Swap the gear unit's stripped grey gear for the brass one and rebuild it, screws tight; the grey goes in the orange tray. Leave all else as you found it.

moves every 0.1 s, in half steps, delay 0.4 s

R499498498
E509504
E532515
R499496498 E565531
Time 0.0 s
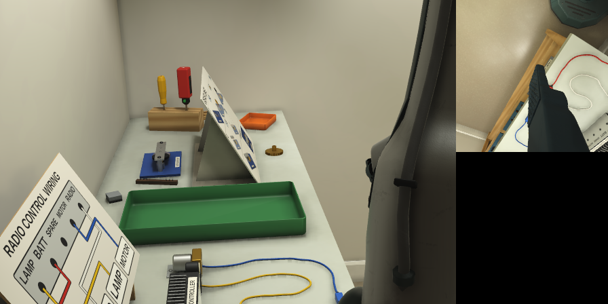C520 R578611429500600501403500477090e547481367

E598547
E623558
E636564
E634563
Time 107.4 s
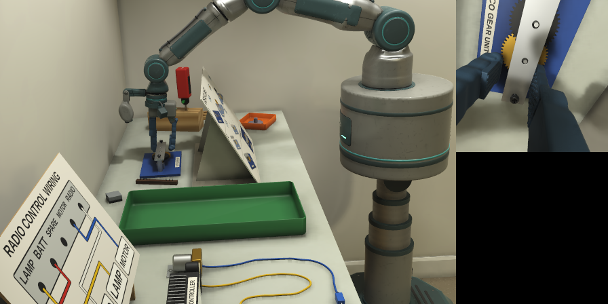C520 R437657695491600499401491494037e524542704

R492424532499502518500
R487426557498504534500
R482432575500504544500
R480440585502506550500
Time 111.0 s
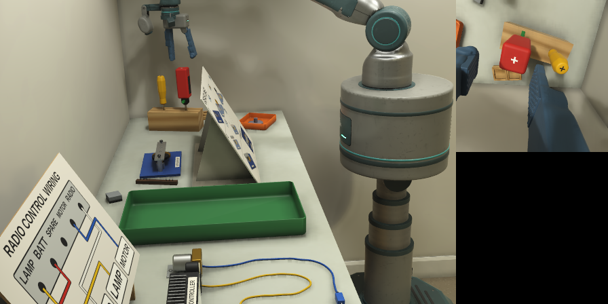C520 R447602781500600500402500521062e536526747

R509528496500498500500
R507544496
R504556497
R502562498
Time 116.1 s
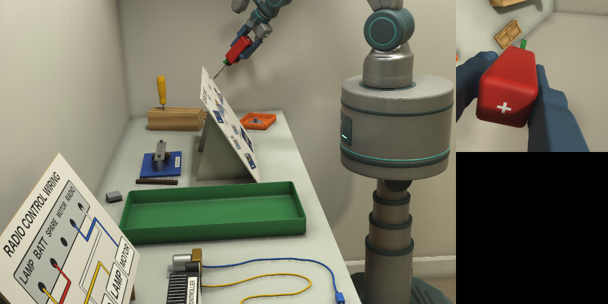C520 R504596791439568540454428553041e592477732

R593536486458534473500
R587534486459530469500
R578540486459526467500
R572550488461524468500
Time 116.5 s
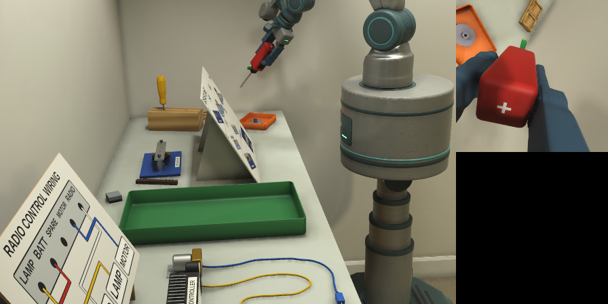C520 R526604790450576541473441576041e599475731

R558556488470520471500
R542558489477516478500
R529558491484510486500
R523556492487508491500
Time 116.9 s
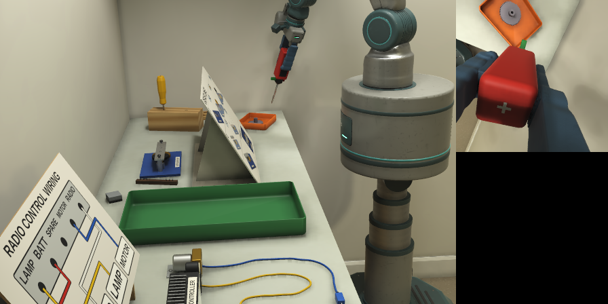C520 R544613787476594523484473595041e600475733

R516554493491506491500
R514556495494504494500
R510556496496502496500
R508556496496502498500
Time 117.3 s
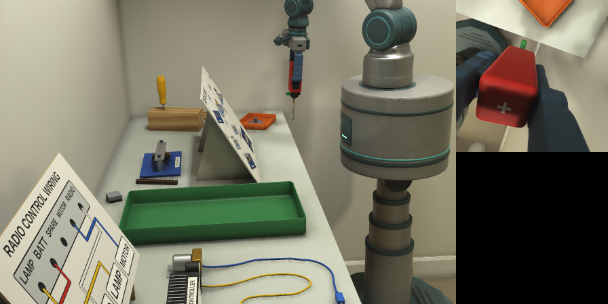C520 R554627786494600507493493600041e591480745

R506556496496502498500
R504556498
R502546498
R502534496
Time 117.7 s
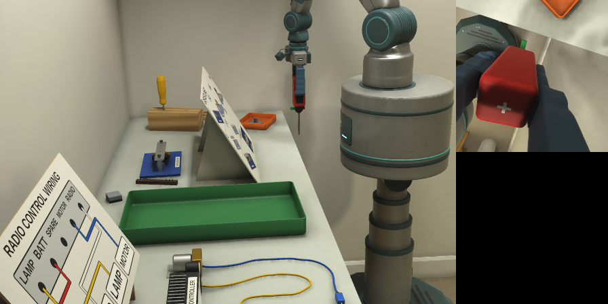C520 R557640785499600502497498600041e583488756

R502518496
R502504498
hold
R502496498
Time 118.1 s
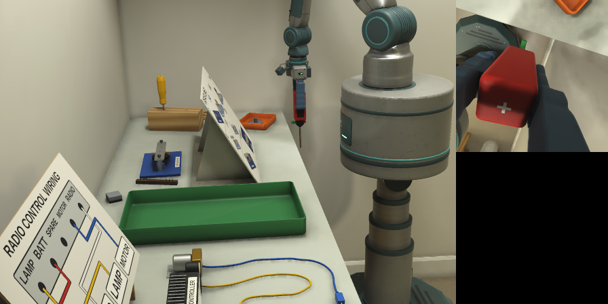C520 R557653785500600500498500600041e576497765

hold
hold
R502496498
hold
hold
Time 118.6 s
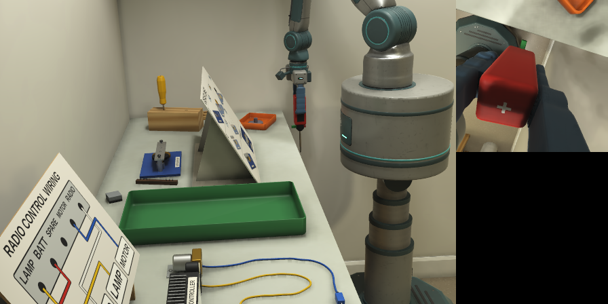C520 R558656785500600500498500600041e574499766

R502498498
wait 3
R494500498
R484504498
R480504498
R482502498
R486498498
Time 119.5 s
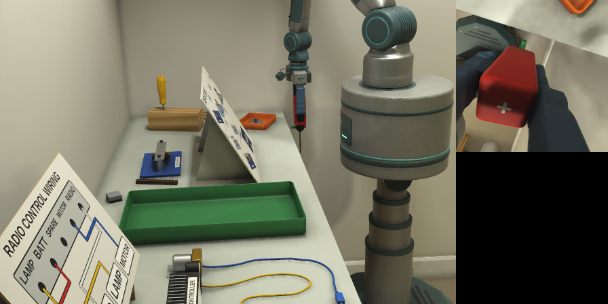C520 R558656785500600500498500600041e574499767

R488496500
R492496500
hold
hold
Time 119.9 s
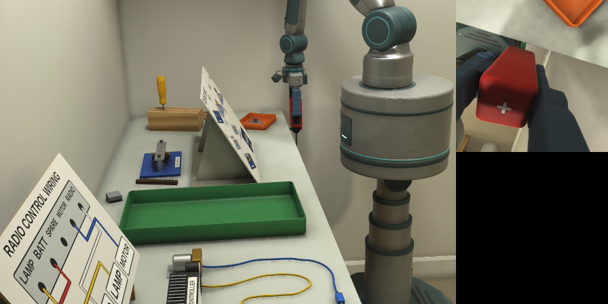C520 R554658784500600500498500600041e571501766

hold
R518494498
R532492499
R532478499
